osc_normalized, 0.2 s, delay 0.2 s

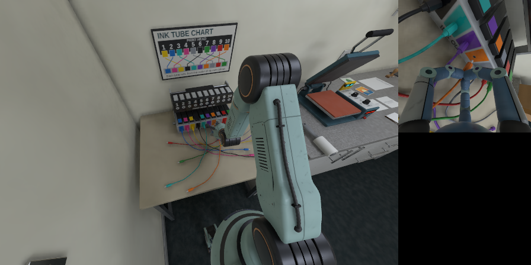R 560 -56 893, 78 -7 -62, 23 -89 39, 1, tips 0 -10 133, 5 3 131, -8 6 133. Base. Head -14 52. Camera 43 191 1556, 60 -15 -78, -25 -97 0

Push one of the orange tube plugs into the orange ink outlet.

[0.013, 0.004, 0.000, 0.003, 0.014, 0.001, 1.00, 0.000, 0.000, 0.000, 0.000, 0.000, 0.000, 0.000, 0.000, 0.000, 0.000, 0.000, 0.000, 0.000, 0.000]
